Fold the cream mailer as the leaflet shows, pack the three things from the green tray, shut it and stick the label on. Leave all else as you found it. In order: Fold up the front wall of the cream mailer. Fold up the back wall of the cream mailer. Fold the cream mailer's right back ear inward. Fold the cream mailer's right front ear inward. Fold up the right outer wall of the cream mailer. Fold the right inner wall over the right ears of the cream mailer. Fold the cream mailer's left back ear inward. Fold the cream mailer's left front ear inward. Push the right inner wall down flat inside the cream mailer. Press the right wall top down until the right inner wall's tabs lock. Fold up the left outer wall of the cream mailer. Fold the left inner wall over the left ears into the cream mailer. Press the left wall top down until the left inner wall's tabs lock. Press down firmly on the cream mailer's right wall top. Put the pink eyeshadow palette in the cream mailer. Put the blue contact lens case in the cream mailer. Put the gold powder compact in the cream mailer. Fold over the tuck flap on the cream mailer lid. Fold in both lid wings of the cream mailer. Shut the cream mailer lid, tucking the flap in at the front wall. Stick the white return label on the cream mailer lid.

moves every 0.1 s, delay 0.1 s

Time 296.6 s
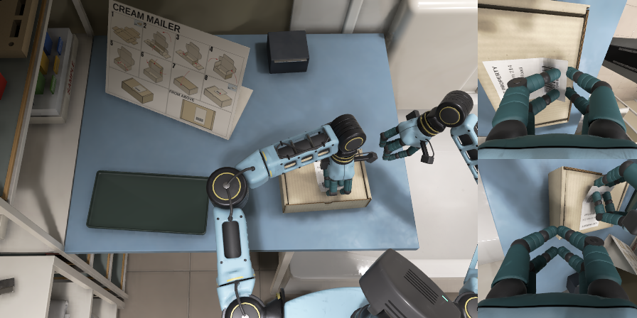C567 R598789384455589494412455489000t519493630i519507631m481507630r481494629e659776331 L564802364503598480512480403005t519518631i519497625m481496625r481518631e494757342

Rt500498501i500502500m500500501r500498501 Lt500485494i500507498m500509497
Rr500499501
Ri500501500m500499501
Rt500501500i500499500
Rm500498500r500502500 L499507497t500492497i500504499m500505499r500489496
Rt500502498i500495497m500493496r500505497 L500507496t500501500i500500501m500499500r500499500
Rt500511494i500482490m500481489r500518490 L500507495t500502500i500498500m500498500r500502500
Rt500518489i500472481m500471480r500528481 L500506493t500503500i500495501m500495501r500503500
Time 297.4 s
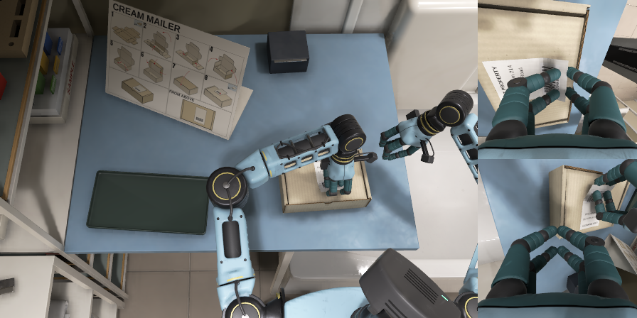C567 R598789385455589494412455489000t519493630i519507631m481506631r481493630e659776331 L564803364503598480512480403006t519519632i519497624m481497625r481520632e494757342

R499499498t500516491i500474483m500473482r500526483 L500504493t500503499i500487504m500487504r500504499
Rt500509495i500484490m500482489r500517490 L500501494i500485505m500484505r500503499
Rt500502498i500493496m500492495r500507496 Lt500501500i500487505m500487505r500501500
Rt500497501i500501500m500500499r500499500 L499501498i500487505m500487505r500499500
Ri500502500 Lt500499500i500487504m500487504
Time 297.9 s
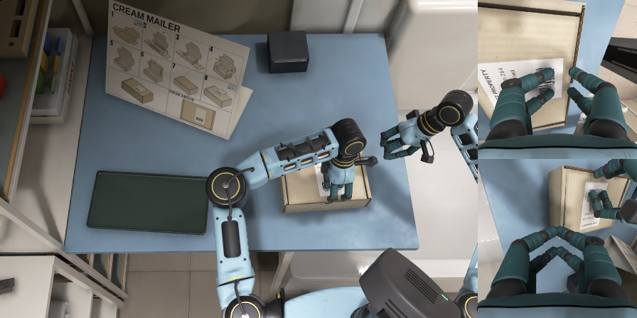C567 R598789385455589494412455489000t519494629i519505629m481505630r481494629e659776331 L564804362503598479512479403021t519524631i519487627m481487627r481524631e493757342

Li500486504m500486504
Rt500503499i500495498m500493497r500506497 Li500485504m500485504
Rt500512494i500482490m500481489r500518489 Li500484504m500484504
Rt500519488i500472480m500472479r500528480 Li500483504m500483504
Rt500513493i500481488m500480487r500520488 Li500482504m500482504
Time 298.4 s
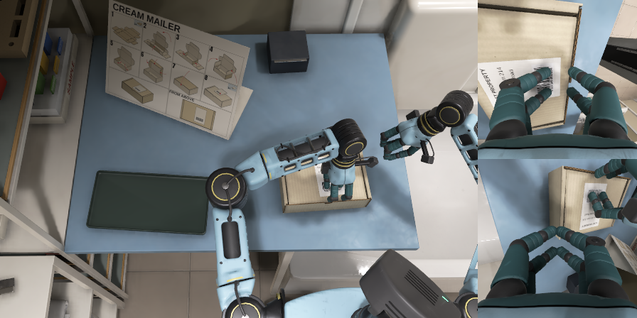C567 R598789384455589494412455489000t519492629i519505629m481506629r481493629e659776331 L564803361503598479512479403024t519523631i519483629m481483629r481523631e493757342

Rt500505498i500490495m500490494r500510495 Li500482503m500482503
Rt500498501i500501500m500500499r500500499 Li500482503m500482503
Rt500497501i500503501m500502501r500497501 Li500481503m500481503
hold
Li500484502m500484502
